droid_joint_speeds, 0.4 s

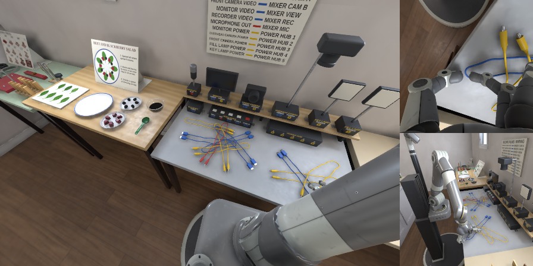R joints 37 19 -30 128 12 45 -125, 261 -352 10, 8 5 -100, 87 48 10, 12, tips 0 -19 158, 30 125 157, 0 16 160, -30 125 157. Torso joints 658. Base. Head 16 52. Camera 12 177 700, 59 17 -79, 28 -96 0

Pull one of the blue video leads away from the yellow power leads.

[0.02, 0.03, 0.02, 0.01, 0.05, -0.04, -0.02, 0.95, 0.000, 0.011, -0.002, 0.000, 0.000, 0.000, 0.000, -0.011, 0.000, 0.000, 0.000, 0.000, 0.000, 0.000, 0.000, 0.000, 0.00, 0.00]
